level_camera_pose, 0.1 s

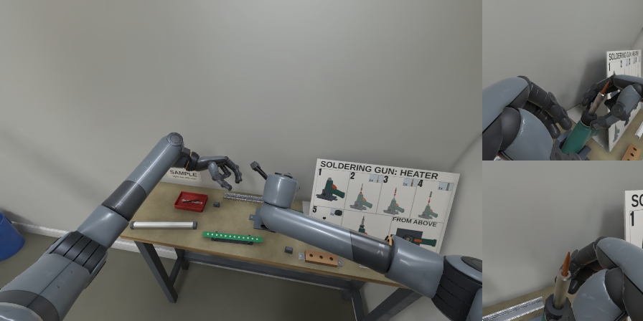R 112 540 499, -28 88 37, 80 0 60, 43, tips 17 17 124, 26 76 125, 6 77 125, -13 40 67. L -27 503 504, 63 57 -52, -64 1 -77, 28, tips 17 -25 124, 25 -69 125, 6 -69 125, -13 -40 66. Base. Camera 708, 0 63 78, 100 0 0
R528635375472588537580500560043t500500500i500500500m500500500r500500500 L493626376563557448436501423028t500500500i500500500m500500500r500500500 B500500500

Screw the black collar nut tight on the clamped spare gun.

R530631374467588533572500570044t500499500i500502500m500501500 L493626376563557448436501423027
